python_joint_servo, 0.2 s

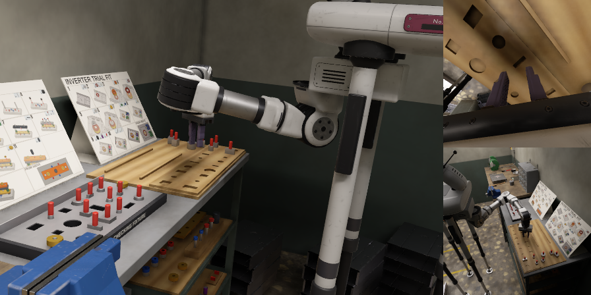R joints -44 100 84 118 78 90 37, 648 -116 949, -1 0 -100, 93 -36 0, 30. Torso joints 616. Camera -30 1107 1294, 42 -87 -25, -89 -45 9
arm.servo_j([-0.773, 1.751, 1.472, 2.056, 1.359, 1.571, 0.644])
arm.gripper.move(0.030)
torso.move(0.616)

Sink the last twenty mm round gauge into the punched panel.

arm.servo_j([-0.616, 1.761, 1.495, 1.965, 1.362, 1.560, 0.583])
